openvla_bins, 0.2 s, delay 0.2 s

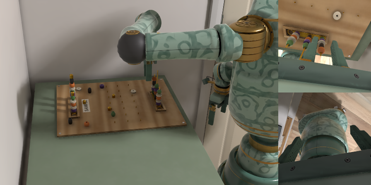R 332 99 1578, -3 86 50, 59 -39 71, 110. L 32 -65 1405, 0 86 50, -15 -50 85, 30. Base. Camera 1583, 3 -86 -50

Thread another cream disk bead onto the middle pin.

128 128 128 128 128 128 255 117 133 135 129 153 123 70 128 128 128
